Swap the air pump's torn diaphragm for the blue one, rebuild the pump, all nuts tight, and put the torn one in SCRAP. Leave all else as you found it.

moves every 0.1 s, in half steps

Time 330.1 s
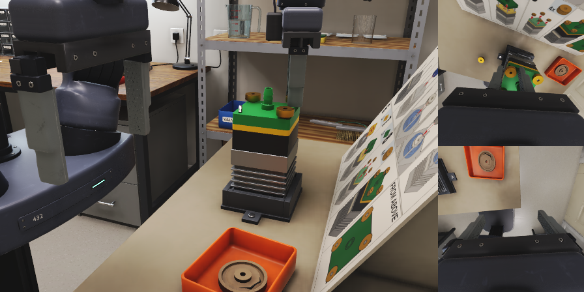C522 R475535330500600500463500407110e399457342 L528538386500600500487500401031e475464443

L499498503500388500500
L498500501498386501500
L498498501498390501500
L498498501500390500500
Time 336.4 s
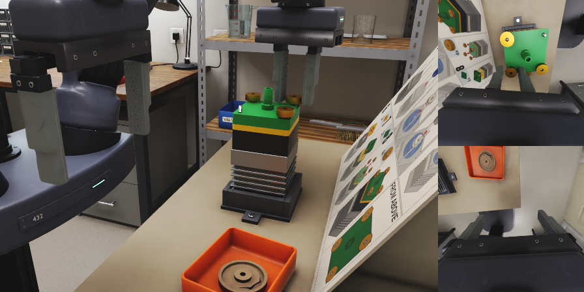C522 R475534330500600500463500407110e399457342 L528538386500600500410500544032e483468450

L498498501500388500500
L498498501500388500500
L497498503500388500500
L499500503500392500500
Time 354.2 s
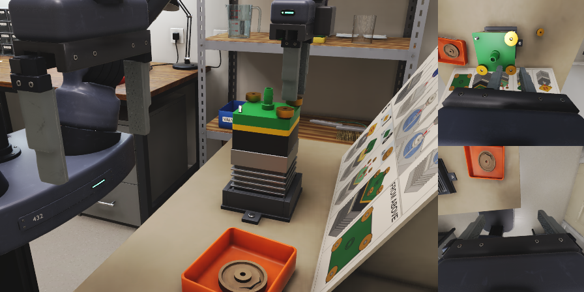C522 R475535330500600500463500407110e399457342 L528535387500600500543500590034e489472455

L486476556500422500500
L484486578500400500500
L482500585500392500500
L483524581500386500500
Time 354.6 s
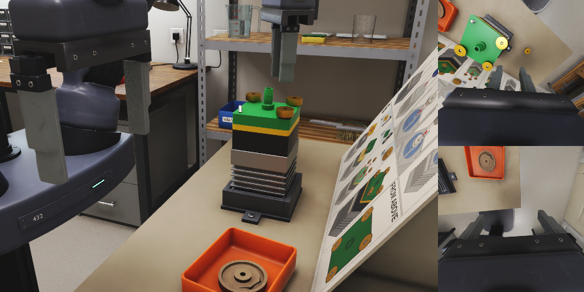C522 R475534330500600500463500407110e399457342 L526532399500600500485500599034e480465465

L485548569500384500500
L488566549500388500500
L491580533500386500500
L495586521500386500500
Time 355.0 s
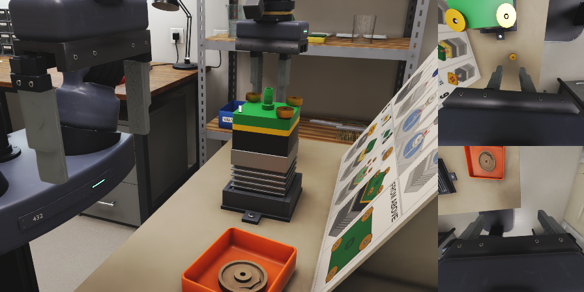C522 R475534330500600500463500407110e400457342 L523544412500600500414500552034e474462469

L497584514500392500500
L496580508500412500500
L497574503500436500500
L499554503500466500500
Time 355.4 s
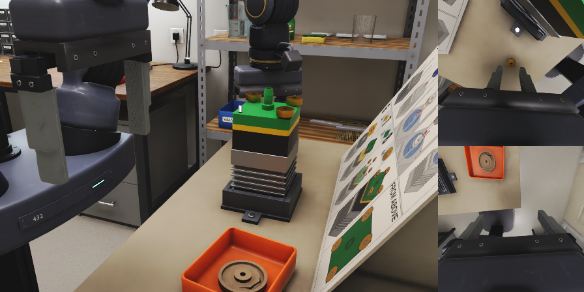C522 R475534330500600500463500407110e399457342 L522565415500600500403500476034e478464464

L498532501
L498514501
hold
hold
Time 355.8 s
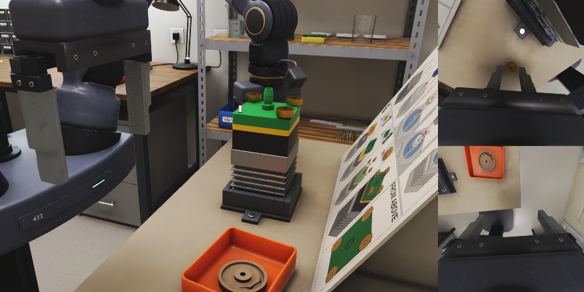C522 R475534330500600500463500407110e399457342 L522570415500600500404500471034e480465463

hold
L498498501500468500500
L498500501500434500500
L498500501500422500500
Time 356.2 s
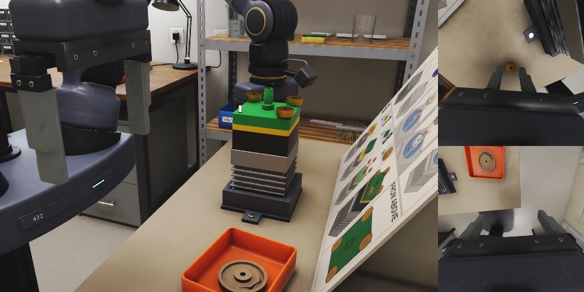C522 R475534330500600500463500407110e399457342 L522570415500600500418500443034e479464462

L498502501500422500500
L498502501499422498500
L498502501500426500500
L498512501500454500500
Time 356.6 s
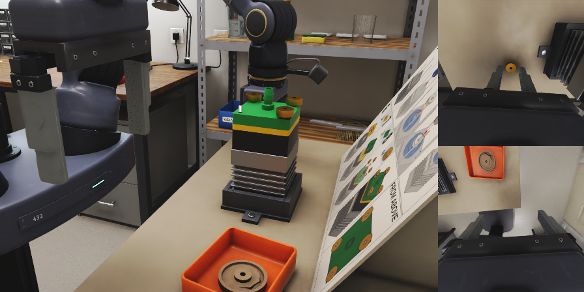C522 R475534330500600500463500407110e399457342 L522571415500600500461500408034e477463458

L498522501
L499520503
L499514503500500500466
hold
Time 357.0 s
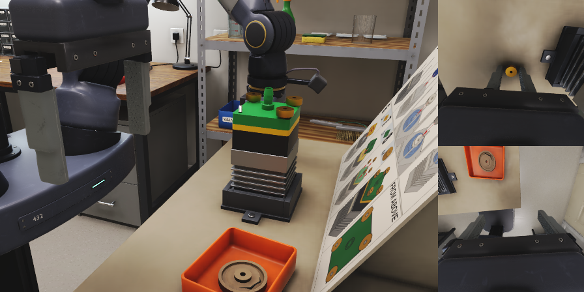C522 R475534330500600500463500407110e399457342 L522575415500600500463500407034e479464456

hold
hold
hold
hold
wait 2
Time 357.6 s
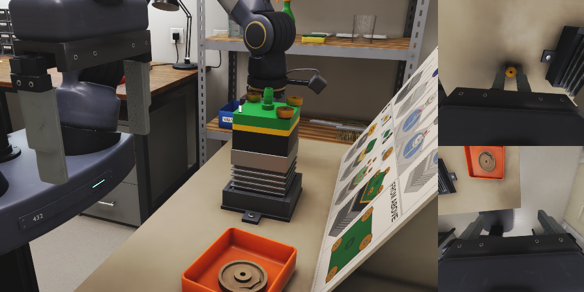C522 R475534330500600500463500407110e399457342 L522575415500600500463500407021e479464456

L498486501
L498468501500498500500
L500442500498484501500
L500414500500462500500
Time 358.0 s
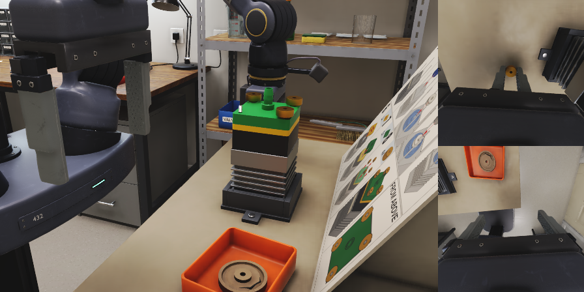C522 R475535330500600500463500407110e399457342 L522570415500600500465500406021e476462458

L498392501500436500500
L497378499500416500500
L495372493500408500500
L492370484500404500500
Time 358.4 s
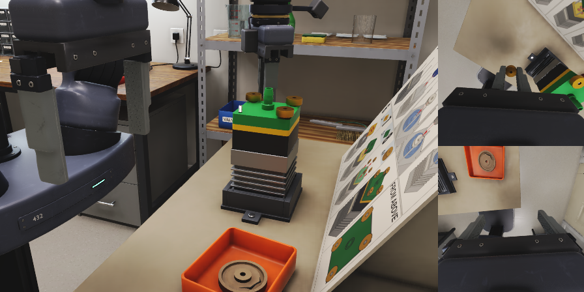C522 R475534330500600500463500407110e399457342 L522542415500600500527500404021e465457463

L484384461500404500500
L473400433501402502500
L463436405501402502500e500502447
L456470386500402500500
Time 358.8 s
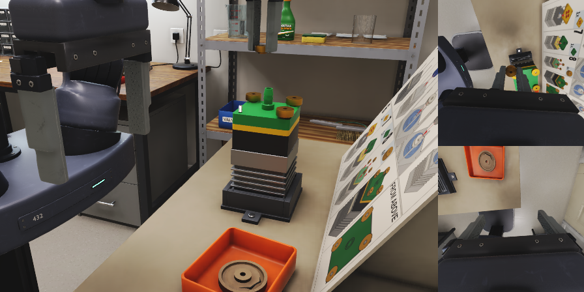C522 R475534330500600500463500407110e400457342 L517521401500600500584500446021e462456456

L454502380500404500500
L454524387500408500500
L471550427499436498500
L487566471497464499500
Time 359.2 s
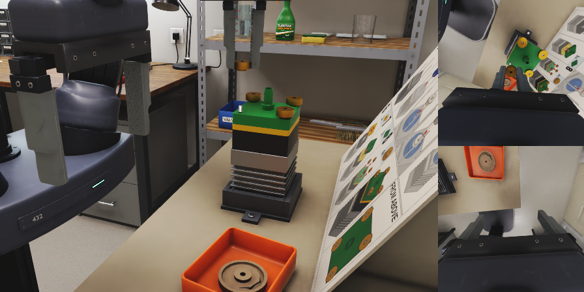C522 R475535329500600500463500407110e399457342 L508526378500600501600500506021e461458440

L495556493498484501500
L498536501
L499516503
hold
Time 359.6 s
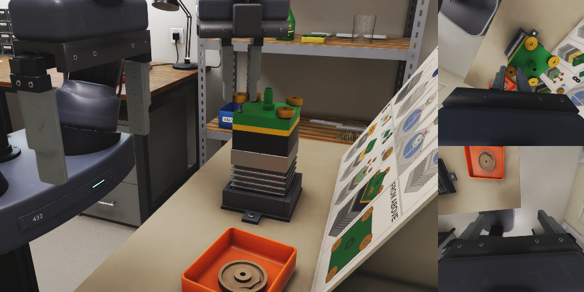C522 R475535330500600500463500407110e399457342 L508535377500600500599500514021e461459438

hold
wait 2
L501500502
L501502504
L501506502
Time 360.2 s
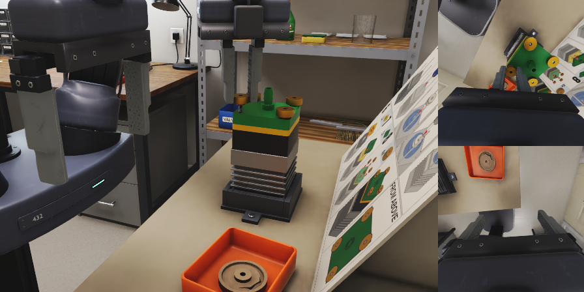C522 R475535330500600500463500407110e399457342 L508535377500600500599500513021e461459438

L499508503
L499508503
L499506503
L498504501
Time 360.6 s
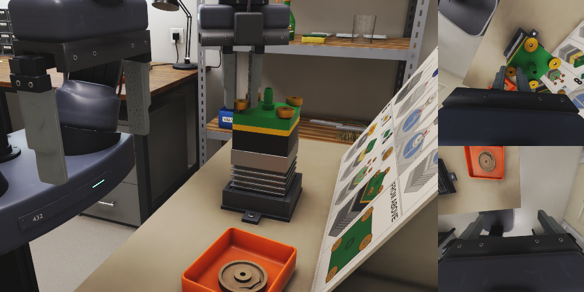C522 R475535330500600500463500407110e399457342 L508537377500600500599500513021e462459437

hold
hold
L498498501500550500500
L498498501500600500500
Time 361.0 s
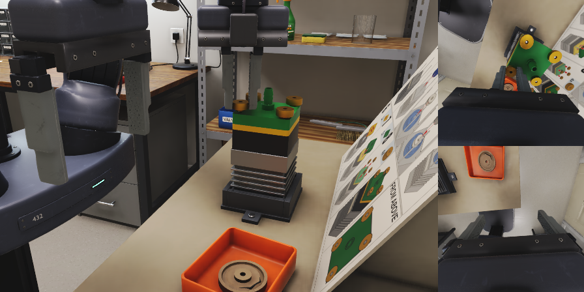C522 R475534330500600500463500407110e399457342 L508537377500600501599500487021e462459438

L499498503498614501500
L499498503498616501500
L499498503499618498500
L498498501500618500500
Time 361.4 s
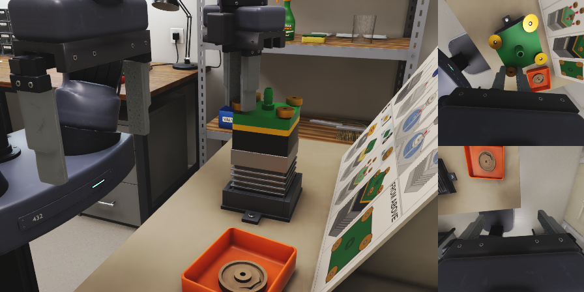C522 R475535330500600500463500407110e399457342 L508537377500600500553500415021e467460442

L498498501500616500500
L500498500500620500500
L500498500500618500500
L500498500498616501500
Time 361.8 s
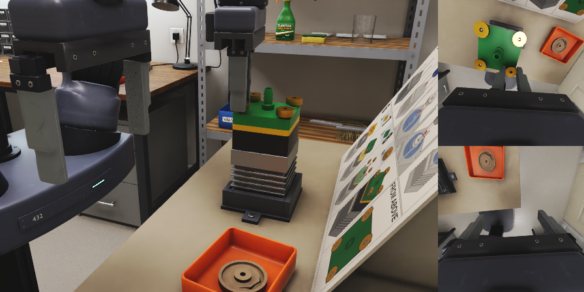C522 R475534330500600500463500407110e399457342 L508537377500600500466500406021e472462445

L498500501500616500500
L498500501499618498500
L498500501498618501500
L498500501500620500500
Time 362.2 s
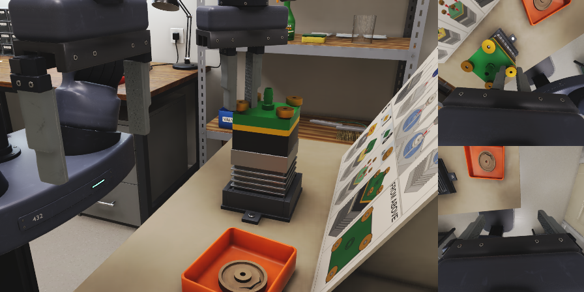C522 R475535330500600500463500407110e399457342 L508537377500600500405500467021e476464447

L498500501500616500500
L498500501500618500500
L498500501500618500500
L498500501500616500500
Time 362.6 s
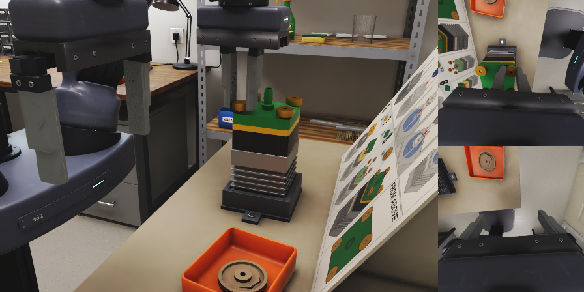C522 R475534330500600500463500407110e399457342 L508537377500600500416500554021e480466449

L498500501498618501500
L498500501498618501500e528518511
L498500501500616500500
L498500501500620500500
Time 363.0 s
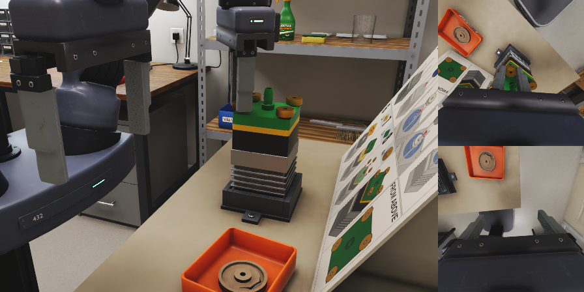C522 R475534330500600500463500407110e399457342 L508537377500600500479499598021e485469452

L498500501500618500500
L498500501500608500510
L498500501498566501500
L498500501500522500500
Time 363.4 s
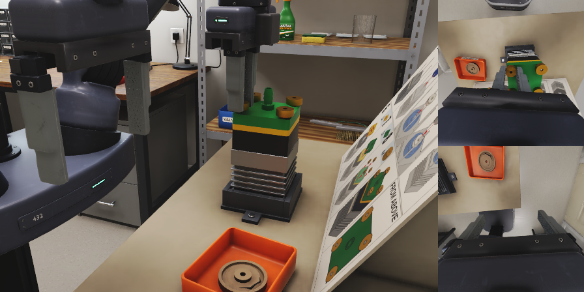C522 R475534330500600500463500407110e399457342 L508538377500600500551500586025e489472453

hold
hold
L499498503
L499498503498492501500
L498498501500452500500
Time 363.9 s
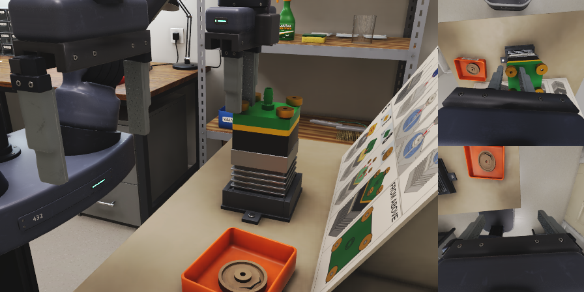C522 R475534330500600500463500407110e399457342 L508538377500600500549500587031e489472453

L498498501500410500500
L498498501499392498500
L497498503500390500500
L498498501500390500500
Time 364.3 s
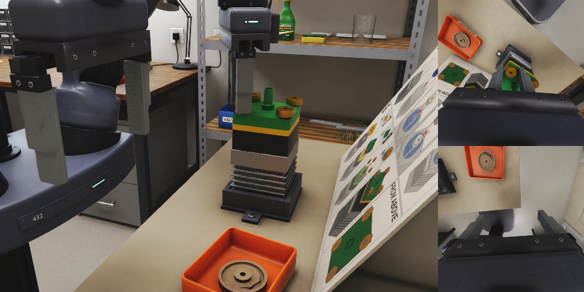C522 R475534330500600500463500407110e399457342 L508538377500600500477500597031e485469452

L498498501500388500500
L498498501500388500500
L499498503500390500500e486492492
L499498503500388500500
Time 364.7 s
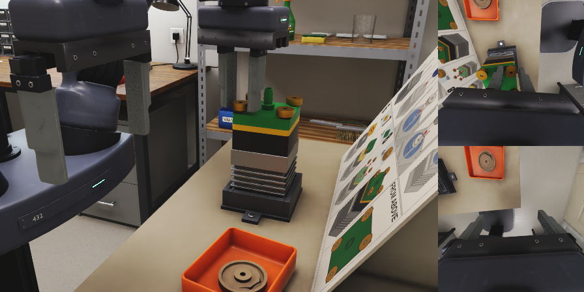C522 R475535330500600500463500407110e399457342 L508537377500600500412500547031e481466450

L499500503500390500500
L498498501500388500500
L498498501500390500500
L498498501500388500500
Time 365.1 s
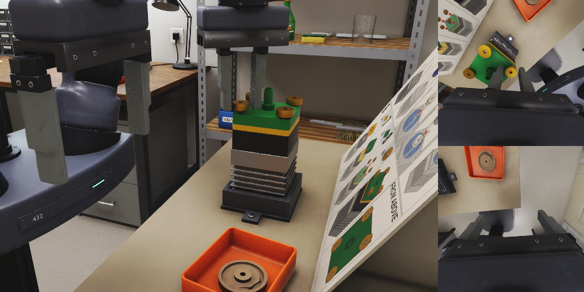C522 R475534330500600500463500407110e399457342 L508537377500600500403500475031e476464448

L499500503500392500500
L499498503500390500500
L498498501500390500500
L498498501500390500500
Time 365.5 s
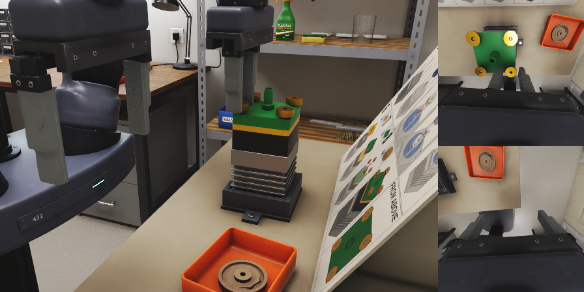C522 R475534330500600500463500407110e399457342 L508538377500600500464500407031e472462445

L498500501500390500500
L499498503500390500500
L499498503500390500500
L498498501499390498500
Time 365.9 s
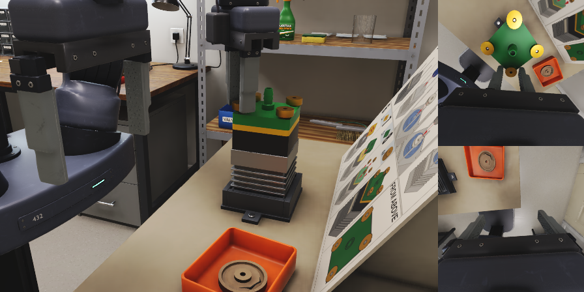C522 R475535330500600500463500407110e399457342 L508537377500600500546500411031e468460442

L498500501499390498500
L499500503500388500500
L499498503500390500500
L498498501500388500500
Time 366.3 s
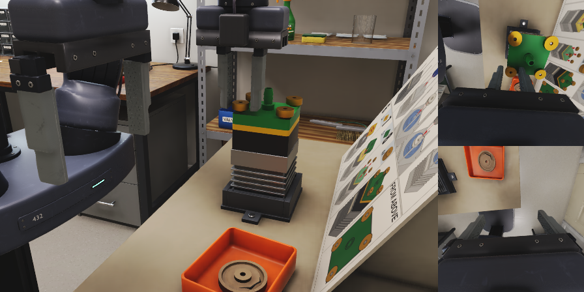C522 R475535330500600500463500407110e399457342 L508537377500600500597500475031e463459438

L498500501500398500469e487498488
L499500503500436500500
L499498503
hold
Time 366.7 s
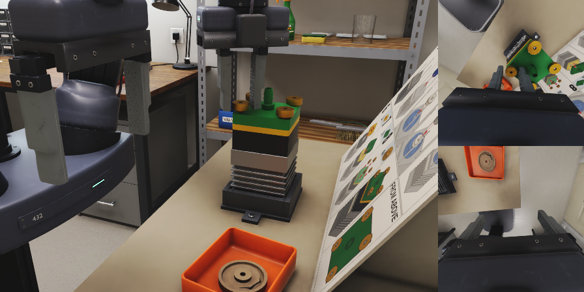C522 R475535330500600500463500407110e400457342 L508538377500600501597500525031e461459437

hold
hold
L499498503500508500500
L499500503500546500500
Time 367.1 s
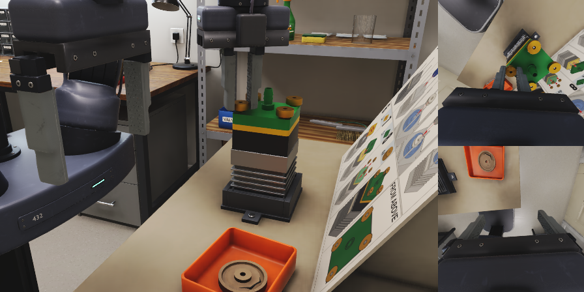C522 R475535330500600500463500407110e399457342 L508538377500600501598500522021e461459437

L499500503500588500500
L499500503500608500500
L499500503500610500500
L499500503500610500500
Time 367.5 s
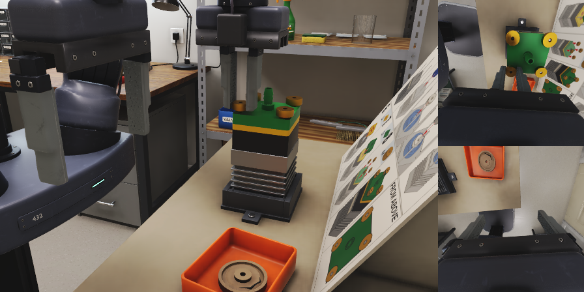C522 R475535330500600500463500407110e399457342 L508538377500600501591500459021e465460440

L499500503500610500500
L499500503500612500500
L499500503500612500500
L498500501500610500500
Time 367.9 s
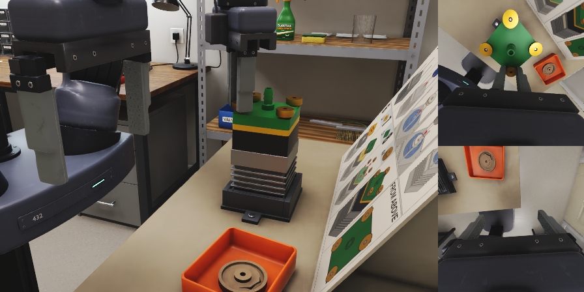C522 R475535330500600500463500407110e399457342 L508538377500600500520500402021e469461443

L500500500500612500500
L500500500500610500500
L500500500500612500500
L500500500500612500500
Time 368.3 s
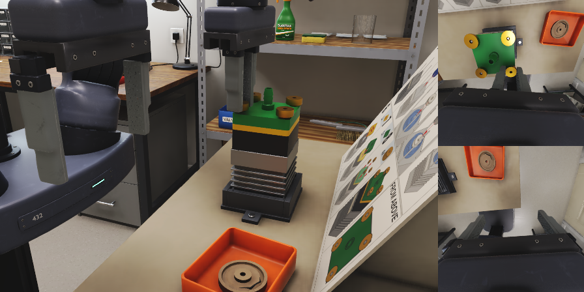C522 R475534330500600500463500407110e400457342 L508538377500600500448500414021e474462446

L500500500500610500500
L498500501500612500500
L498500501500610500500
L498500501500612500500
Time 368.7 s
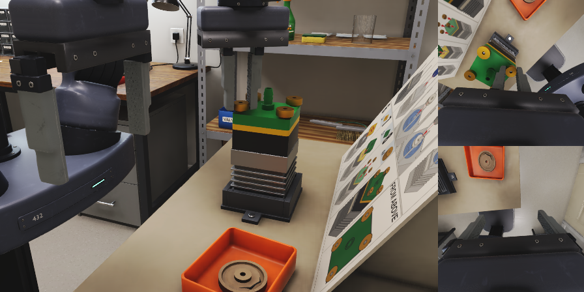C522 R475535330500600500463500407110e400457342 L508538378500600500400500491021e478464448

L498500501500612500500
L498500501500610500500
L498500501500612500500
L498500501500610500500e527518509
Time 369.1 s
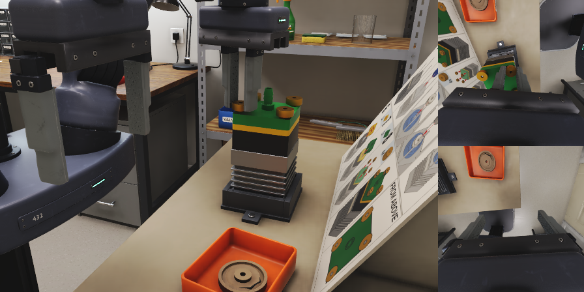C522 R475534330500600500463500407110e399457342 L508538377500600500428500569021e482467450

L498500501500610500500
L498500501500610500500
L498500501500610500500
L498500501500612500500
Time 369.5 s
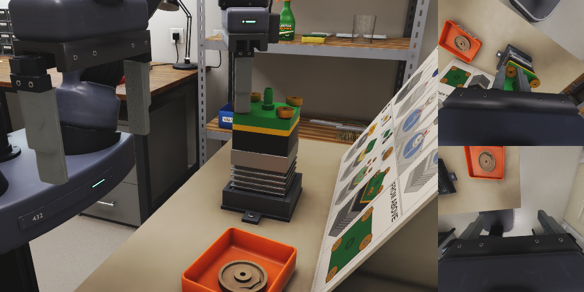C522 R475534330500600500463500407110e399457342 L508538377500600500494500600021e487470452

L498500501500602500500
L498500501500566500500
L498500501500522500500
hold
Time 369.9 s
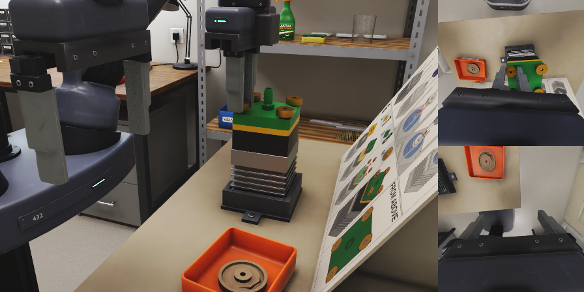C522 R475534330500600500463500407110e399457342 L508538377500600500551500586021e489472453

hold
L498500501500500500510
hold
hold
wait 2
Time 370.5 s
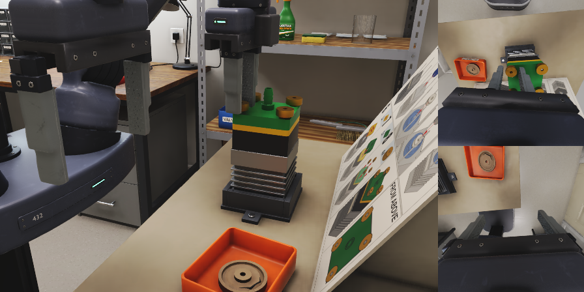C522 R475535330500600500463500407110e399457342 L508538377500600500551500586031e489473453

hold
L499498503500474500500
L499498503500430500500
L498498501500400500500
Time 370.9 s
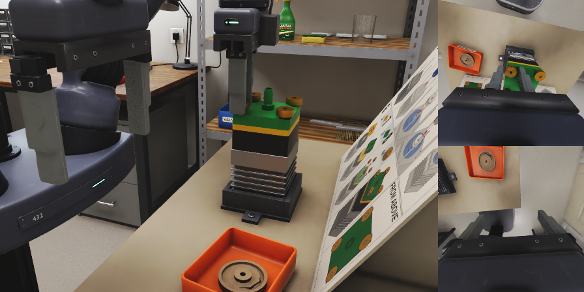C522 R475534330500600500463500407110e399457342 L508538377500600500519500598031e488471453

L496498501500390500500
L498498501500388500500
L499498503499390498500
L499498503500388500500
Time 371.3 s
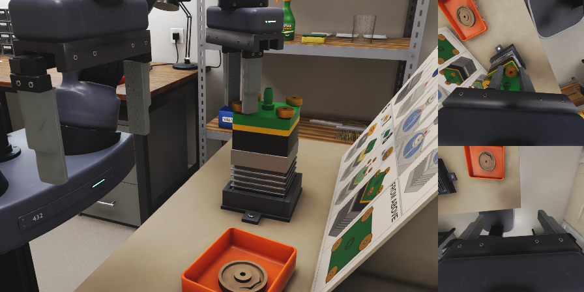C522 R475535330500600500463500407110e399457342 L508538377500600500448500585031e483468451

L498498501500388500500
L498498501500390500500
L498498501500390500500e486494492
L499498503500388500500
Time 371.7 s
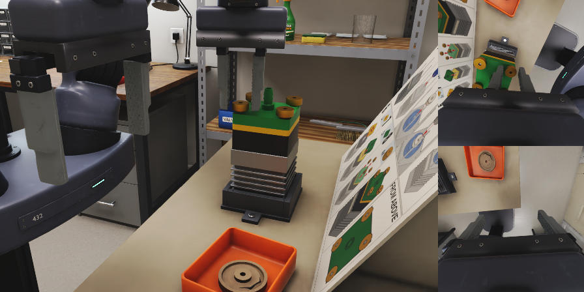C522 R475535330500600500463500407110e399457342 L508538377500600500400500507031e479465449

L499500503500388500500
L498498501500388500500
L498498501500388500500
L498498501500392500500
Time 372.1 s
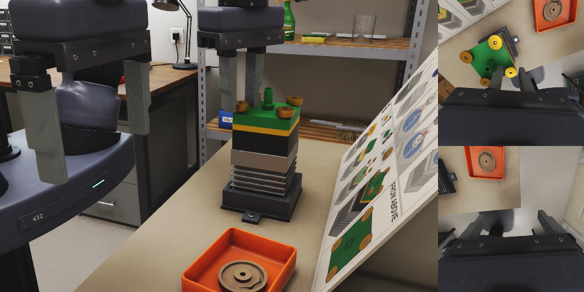C522 R475534330500600500463500407110e399457342 L508538377500600500429500430031e475463447

L499500503500390500500
L499498503500388500500
L499498503500388500500
L498498501500388500500
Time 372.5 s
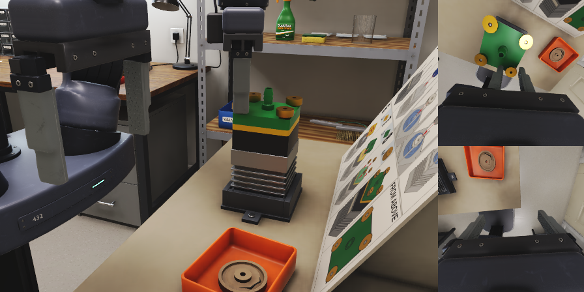C522 R475534330500600500463500407110e399457342 L508538377500600500506500400031e471461444

L498500501500390500500
L498500501499390498500
L499498503499390498500
L499498503500390500500
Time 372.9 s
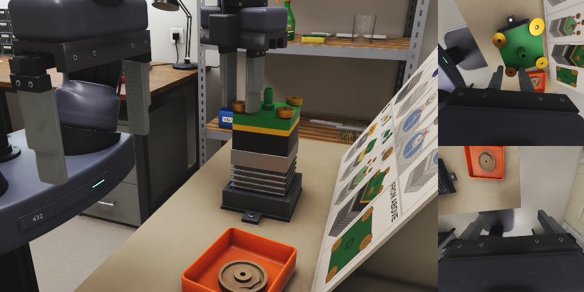C522 R475534330500600500463500407110e399457342 L508538377500600500578500438031e466460441

L498498501498388501500
L498500501500390500500
L499500503500390500500
L499498503500414500469
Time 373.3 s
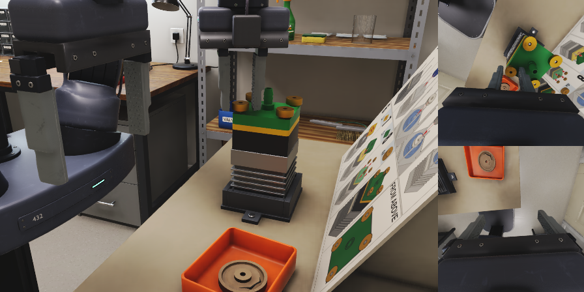C522 R475535330500600500463500407110e399457342 L508538377500600500599500515031e461459437

L499498503500460500500
hold
hold
hold
